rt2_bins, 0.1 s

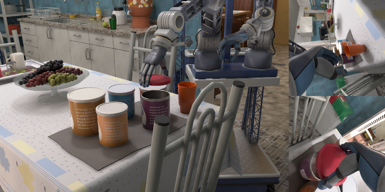R 810 -436 173, 0 0 -100, 77 -64 0, 81, tips 13 -18 99, 18 96 100, 3 92 104, -10 91 102. L 654 -153 209, 60 -29 -74, 29 95 -13, 28, tips 12 -19 104, 17 -59 105, 3 -60 105, -10 -60 102. Camera 1828 -471 493, -94 -1 -35, 0 100 -3

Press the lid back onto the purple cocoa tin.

0 128 127 128 128 128 128 0 128 128 128 128 128 128 128 128 128 128 128 128 128 128 128 128 128 128 165 128 128 128 128 128 128 128 128 128 128 128 128
